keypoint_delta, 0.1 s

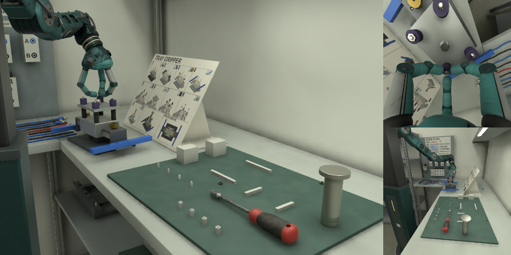R -299 216 1203, 1 100 0, -88 0 47, 17, tips 0 -17 136, 14 8 136, -15 8 136. Base. Camera 361, 0 26 97, 100 0 0

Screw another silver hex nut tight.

R500500500506500502494500497t500500500i501500500m499500500 B500500500
